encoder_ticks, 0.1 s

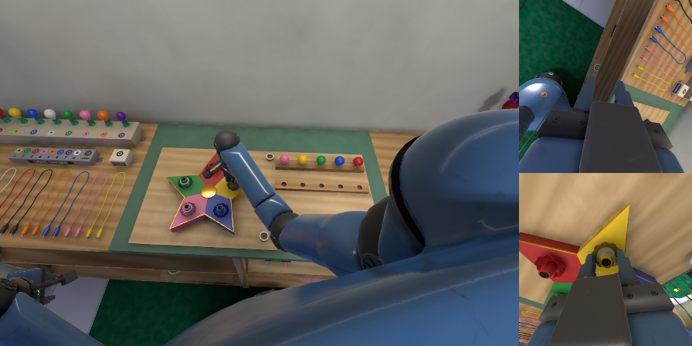R joints -5 20 83 0 -104 75, 557 -178 856, 0 0 -100, -94 -34 0, 40. L joints 26 -2 129 0 -103 49, 432 389 961, 36 18 -91, 91 -29 31, 39. Torso joints 700. Base. Camera 93 -34 1617, 49 -27 -83, -48 -88 0
1995,2279,2997,2046,869,2896,40,2349,2028,3514,2050,874,2602,39,700,0,0,2048

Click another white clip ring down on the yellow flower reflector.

1995,2280,3000,2046,865,2896,40,2349,2028,3513,2050,875,2603,39,701,0,0,2048
